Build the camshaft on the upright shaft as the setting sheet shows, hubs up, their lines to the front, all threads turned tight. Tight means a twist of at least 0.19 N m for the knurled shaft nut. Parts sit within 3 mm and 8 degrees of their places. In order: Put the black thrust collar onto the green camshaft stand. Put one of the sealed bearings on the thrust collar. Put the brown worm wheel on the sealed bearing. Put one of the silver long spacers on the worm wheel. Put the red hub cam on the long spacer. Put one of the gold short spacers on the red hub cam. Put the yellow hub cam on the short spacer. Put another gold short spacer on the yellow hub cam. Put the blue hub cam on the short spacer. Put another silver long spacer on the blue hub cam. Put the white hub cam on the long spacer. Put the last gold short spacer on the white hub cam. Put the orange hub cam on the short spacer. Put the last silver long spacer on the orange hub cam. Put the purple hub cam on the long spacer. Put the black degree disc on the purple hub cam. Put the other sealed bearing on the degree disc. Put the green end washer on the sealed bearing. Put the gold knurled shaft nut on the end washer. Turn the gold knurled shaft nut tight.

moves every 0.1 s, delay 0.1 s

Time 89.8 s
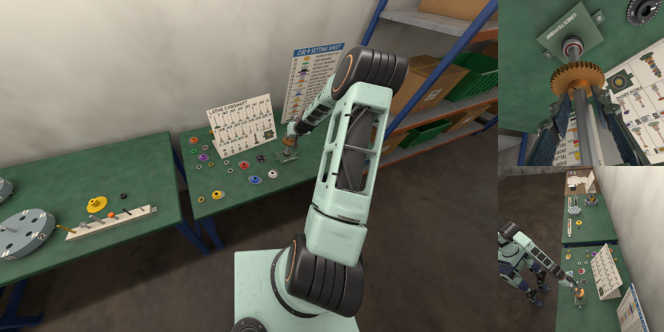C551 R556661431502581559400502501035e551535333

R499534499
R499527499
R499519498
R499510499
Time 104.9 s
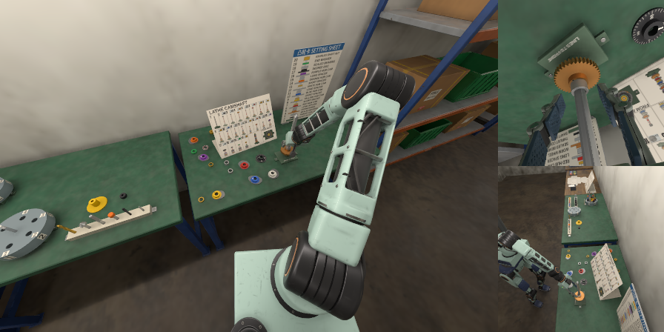C551 R555662424502582557400500503056e560534329

R475472466497500500500
R465476467496500500500
R460480470496501500500
R457484473496501500500
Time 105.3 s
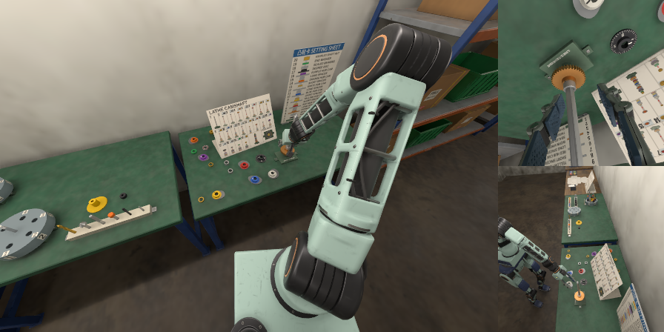C551 R541650408502584554400500503056e547519320

R454487476496501500500
R451493480497501500500
R447498485
R449507491e468503501
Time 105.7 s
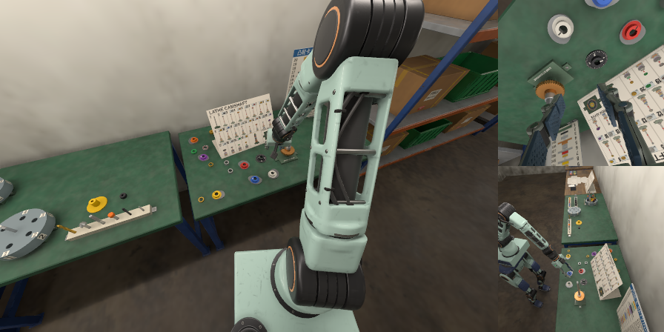C551 R520646399503586551400500504056e525513315

R449515496501501500500e481510511
R452525501502501500500e489519522
R456531506503500500500e492526530
R464538509504500501500e493533534
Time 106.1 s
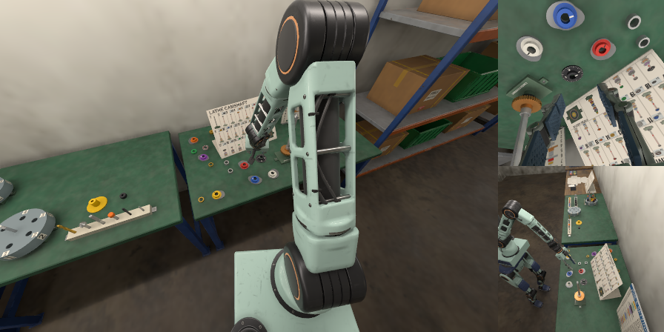C551 R502654399504585553400501506056e518521323

R470541510504500501500e492538534
R477539509503500501500e494538529
R484535509502500501500e496534524
R492526507e498526517
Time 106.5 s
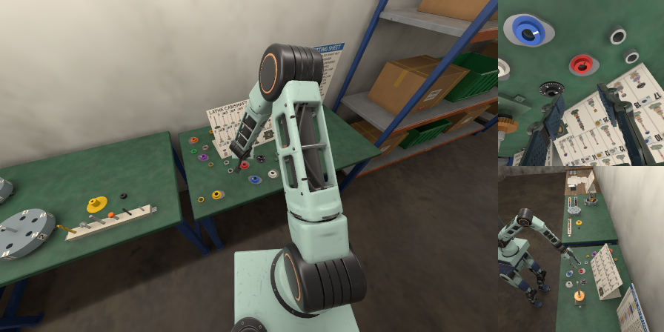C551 R490671402504582556400500506056e514536336

R496517505e500517511
R499508503
hold
hold
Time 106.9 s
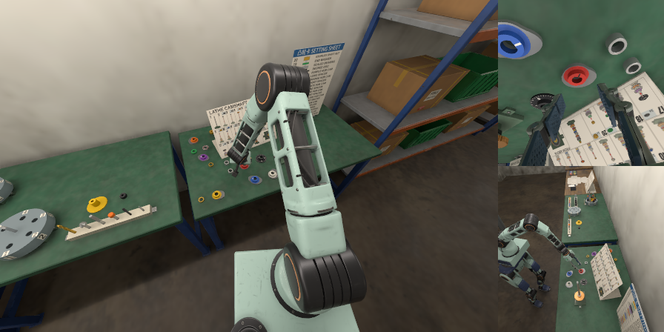C551 R488677404503582557400500506056e514541338

hold
R501506502
R502513505
R503521509
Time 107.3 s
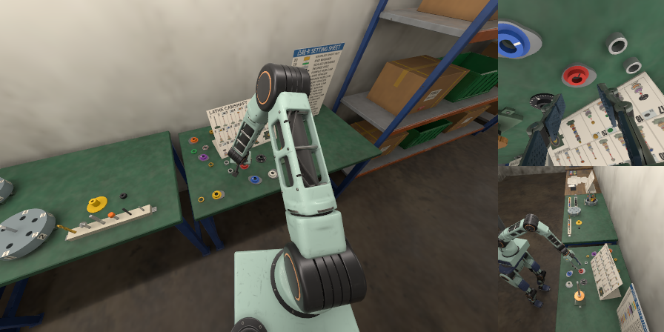C551 R488679405503582557400500506056e514543340

R503524511
R502521510
R501514507
R500508504
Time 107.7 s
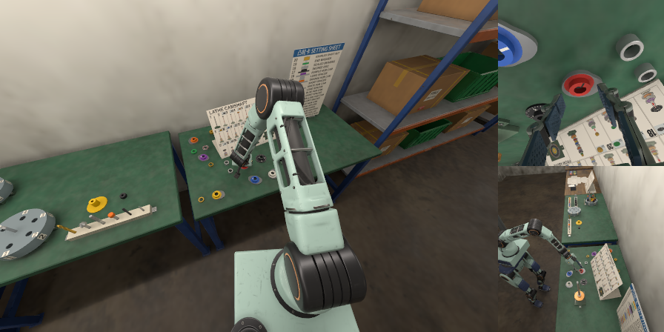C551 R489688410503582557400500506056e514552344

R500505502
R500502502
hold
hold
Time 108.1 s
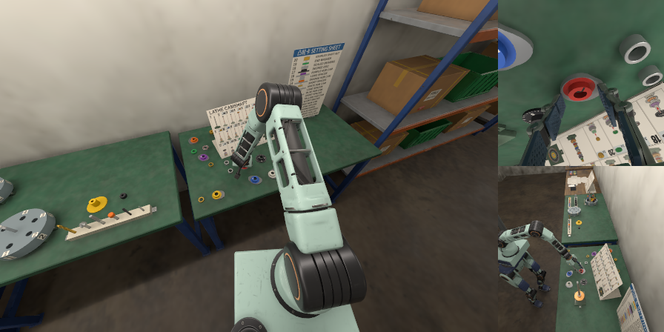C551 R490690410503582557400500506056e514553345

R500500500500500500460
R500500500500500500460
R500500500500500500460
R499501500500500500460
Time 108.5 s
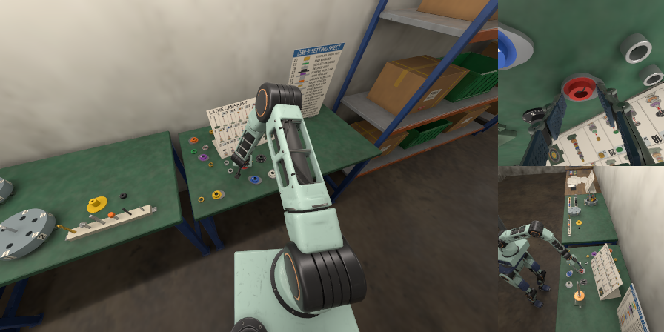C551 R489690410503582557400500506036e514553344

R500501500500500500464
hold
hold
hold
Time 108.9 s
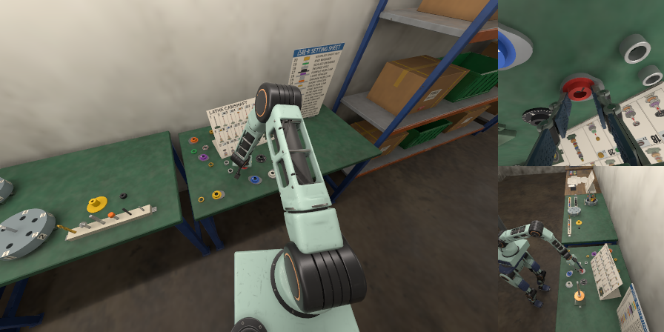C551 R489690410503582557400500506035e514553345

R500493500
R501484500
R504471502501499500500
R508463502500497500500e510469486
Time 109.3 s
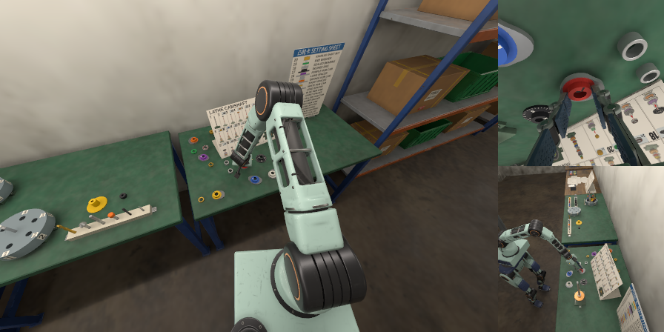C551 R490683410503582557400500505035e515547342

R514456503500494499500
R518452504500491500500
R519450506499489500500
R520451508499488500500
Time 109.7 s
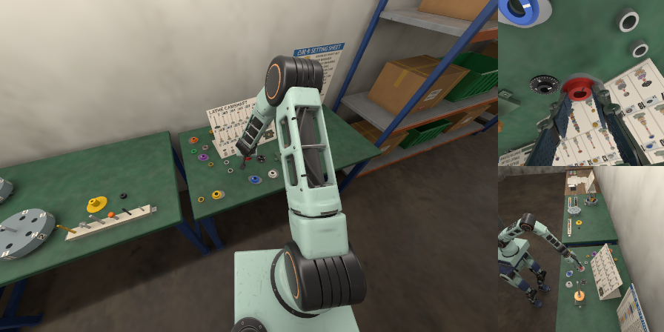C551 R496666412497582557400500495035e522531333

R519451509500488499500
R520451509500487499500
R518451510499486500500
R518451511500486500500
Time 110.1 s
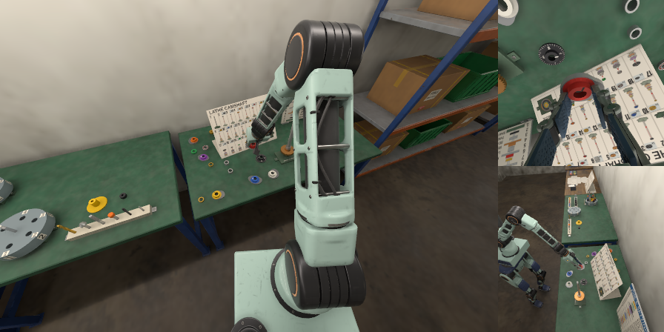C551 R505642416485583553404499473035e526518322

R519452513500486499500
R519452514500485500500e510490487
R521452514500485500500
R522453515501485500500
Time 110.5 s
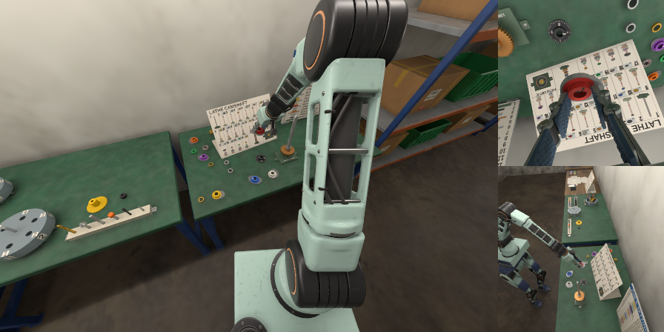C551 R512624421475584549411499455035e531514315

R525456514501486500500
R529460513501486501500
R536465512501487501500
R543472510501487501500
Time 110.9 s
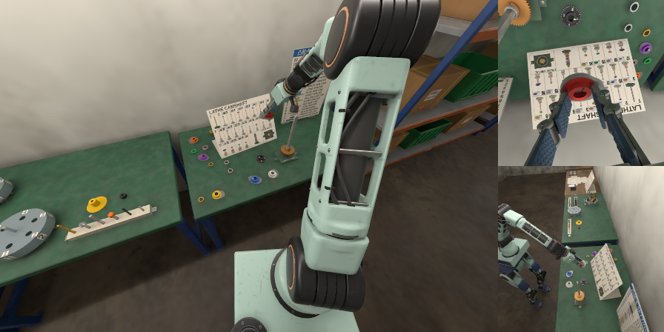C551 R524605427464583543423500436035e539515317

R548481508502488501500
R549490507501489501500
R545497507501491501500
R537504507501493501500
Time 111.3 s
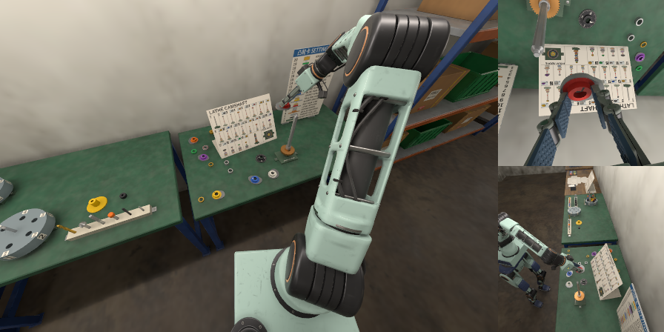C551 R544598430456582536436500423035e552524323

R526506505501496500500
R517505504500498500500
R508502502
hold
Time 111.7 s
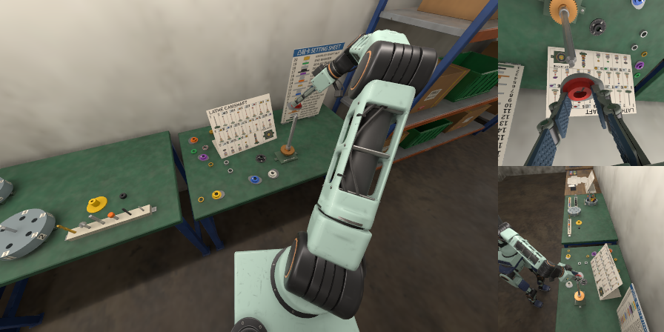C551 R554601432454582534440499420035e557531327

R499499500501500500500
hold
R500499500
R501501499
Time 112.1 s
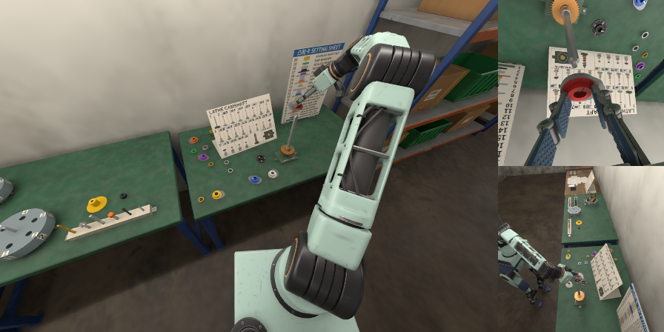C551 R554601433454582534440500420035e557530327

R503508497
R505516495
R504520496
R501520498
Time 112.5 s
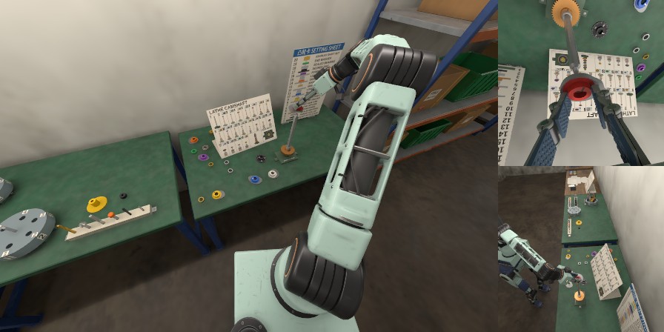C551 R556607431454582534440500420035e558531327

R500517500
R500512500
R501509499
R501507499500501500500
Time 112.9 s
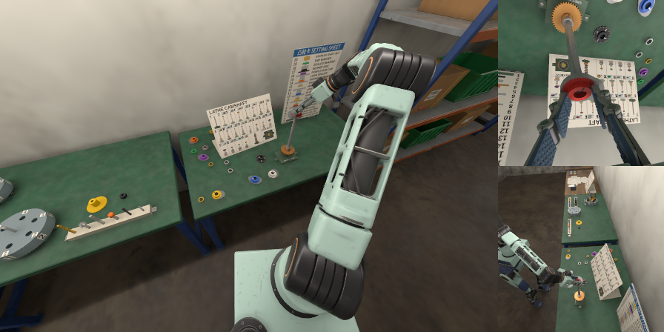C551 R556613431454582534440500420035e559532328

R500506500
R499505500
R500503500
hold
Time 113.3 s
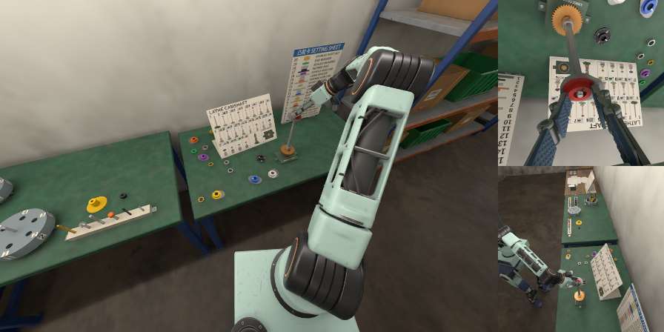C551 R556615431454582535440500420035e559533328

hold
hold
R500508500
R501519500
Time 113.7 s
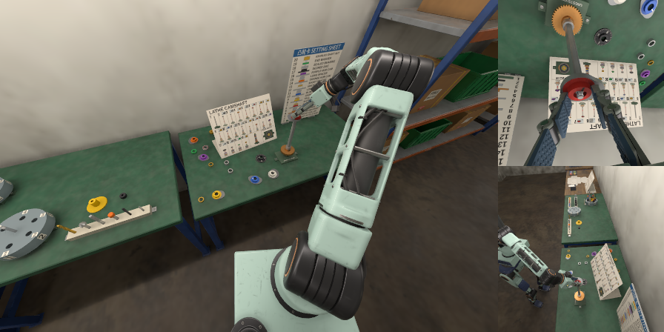C551 R556618431454582535440500420035e560533329

R501529500
R500533500e502512508
R500535500e502513509
R500536500
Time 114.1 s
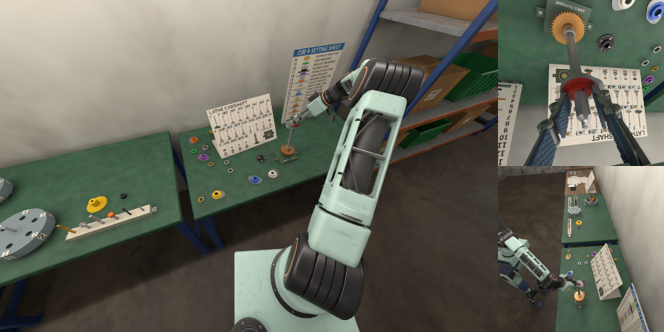C551 R556633431454582534440500420035e561539332

R500535500
R500536500
R500535500
R500535500
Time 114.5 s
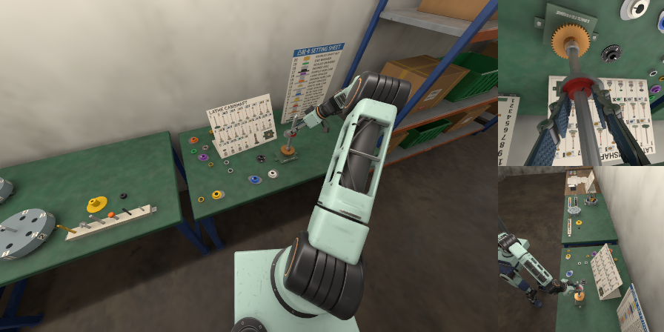C551 R556647431454582534440500420035e564546335

R500535500
R500535500
R500528500
R500520500
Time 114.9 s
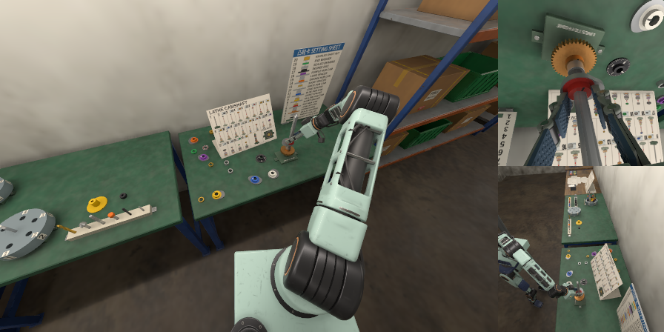C551 R556662431454582535440500420035e566555338

R500512499
R500507500
R500503500
R500502500500499500521
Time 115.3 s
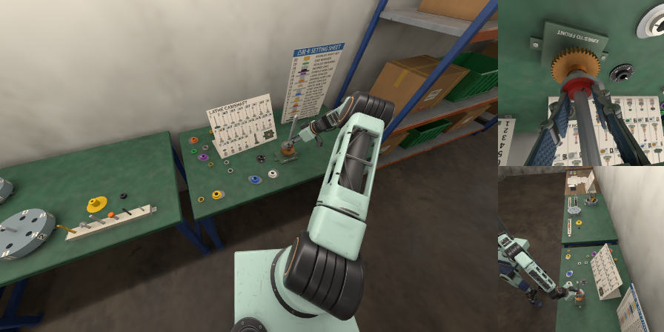C551 R556665432454582535440500420035e567557339

hold
R500501499500500500500
hold
hold
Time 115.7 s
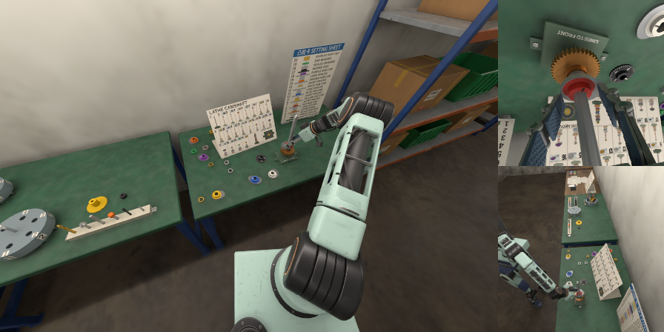C551 R556665431454582535440500420056e567557339

hold
R505491496
R511481491
R513473482
R509474473500500500494e501466482
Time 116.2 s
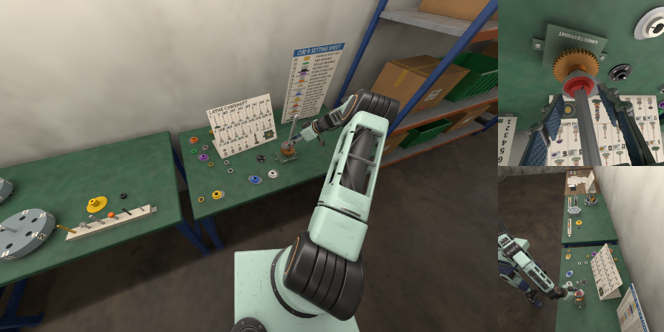C551 R559660429454582535440500420056e568551335

R499481462499501499500e498460478
R485489455498502499500e495459476
R471493456498503498500
R462493463497503498500
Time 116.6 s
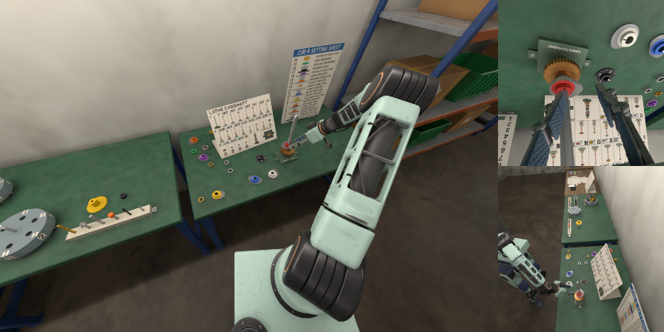C551 R556653412456583535437500422050e566533325

R454494473497503498500
R450494482497503497500
R446494490496503497500
R445494497497503497500
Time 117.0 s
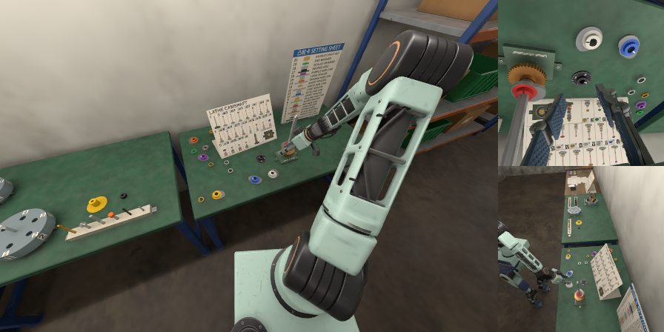C551 R536650401462586535433501425050e555522320

R445496503497504498500
R446498506498504499500
R445499510499504499500
R446501511499504499500
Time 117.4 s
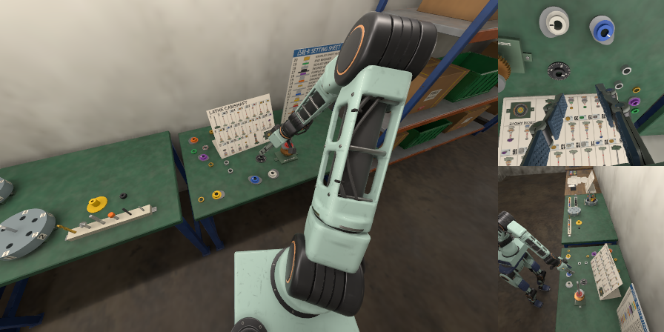C551 R510649403467588534428500430050e539520323

R447503512500504500500
R447506512501504501500e464508509
R447508512502505502500
R447511512503505502500
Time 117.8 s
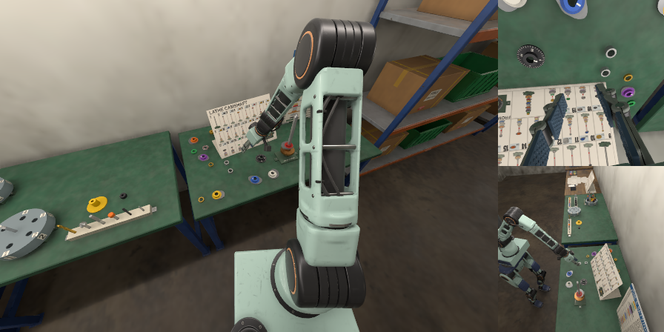C551 R487651408468588536424500435050e523524327

R448514510503504502500
R449517508504504502500
R450521506504504503500
R452525503504504503500
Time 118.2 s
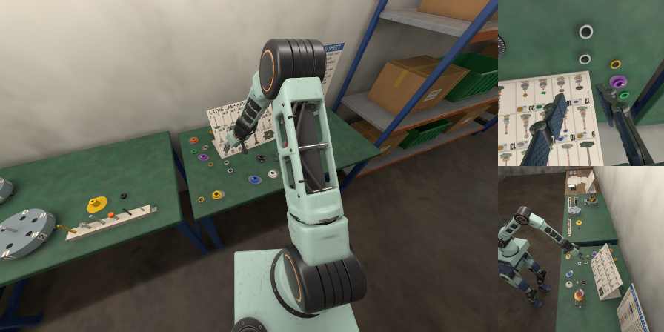C551 R464659411468585542420500440050e512532332

R454529500503503502500
R457532497503503502500
R464531495502503502500
R474528494
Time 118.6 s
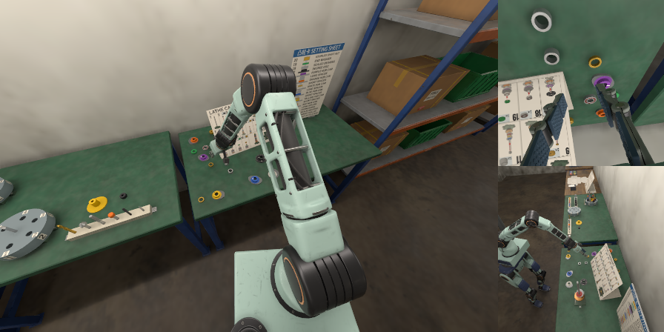C551 R448671410468583546417500444050e505545338

R482522495501501501500e500524512
R490516498
R497508500
hold
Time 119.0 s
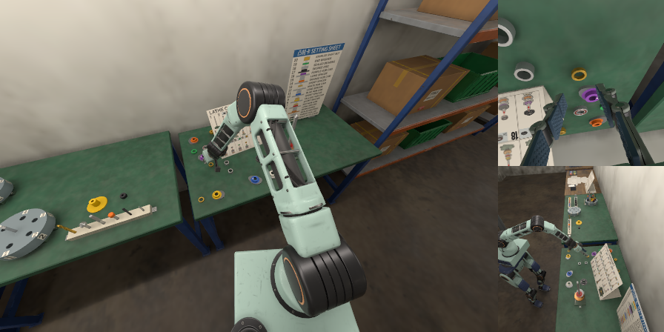C551 R441679408469582548417500445050e503552341

R500500500
hold
R500501500
R499506502
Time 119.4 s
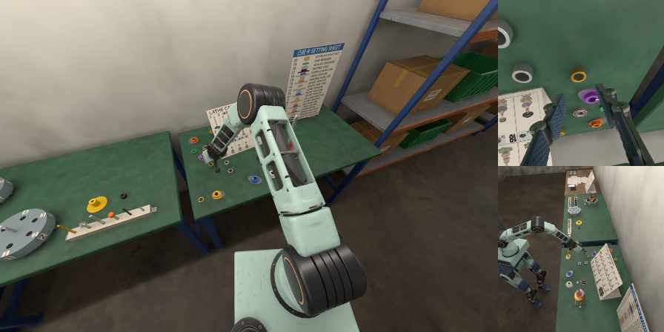C551 R441679409468582548417500445050e504552341

R498512504
R496520505
R494524507
R495521507
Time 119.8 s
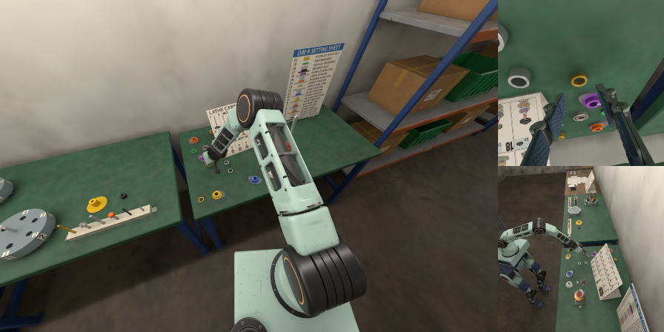C551 R439686410468582547417500445050e502560344

R497514505
R498508503
R498504502
R499502501
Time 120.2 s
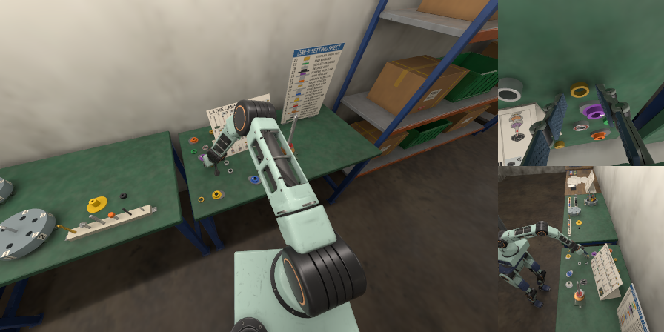C551 R438692413468582548417500445050e500564344

hold
hold
R500500500500500500460
R500500500500500500460
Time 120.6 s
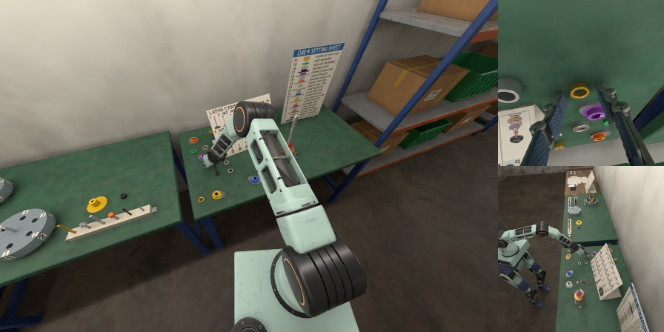C551 R438692413468582548417500445050e500565344

R500500500500500500460
R499500500500500500460
hold
hold
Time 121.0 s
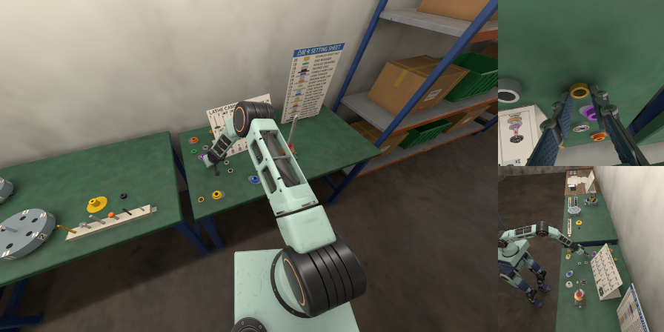C551 R438692413468582548417500445029e500565344

hold
hold
R501492500
R502484500
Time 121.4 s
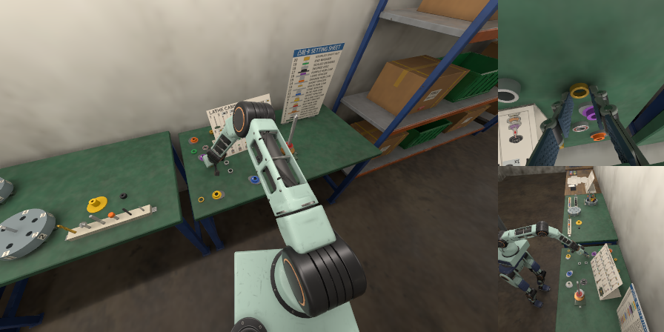C551 R438690413468582548417500445029e500563344

R512477501
R523474501
R537473503
R545474502500500500500
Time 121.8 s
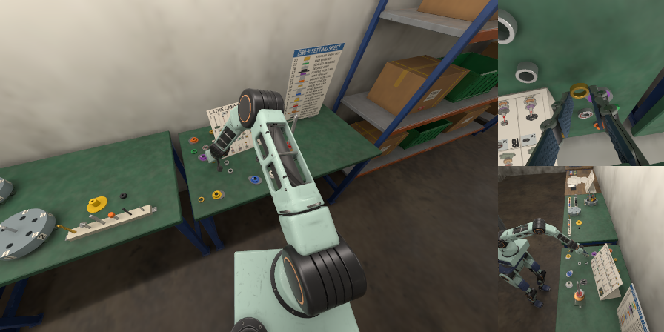C551 R449679413468582548417500445029e508553343

R548473502501500501500
R548471503
R545469503
R542467502500500501500
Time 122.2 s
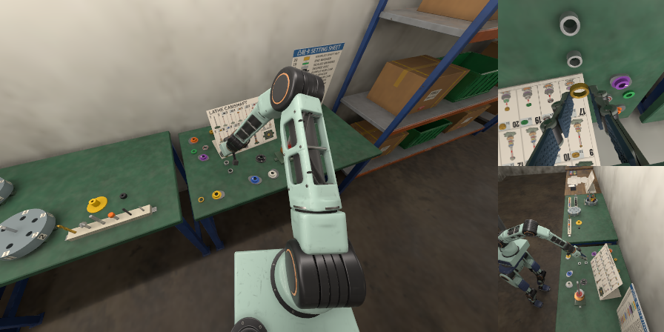C551 R467667414467581549417500445029e527542340

R542465503501500501500
R541463503
R539461504501500500500
R538460504
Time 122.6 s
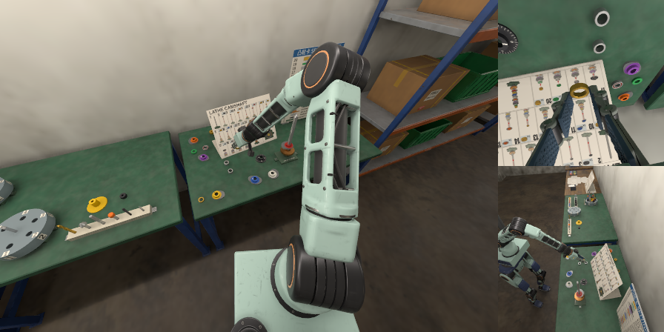C551 R487649416467580551417500445029e539530331

R537459504
R536458505e501474473
R536459505499501500500e494476474
R535459506499503500500e491478476
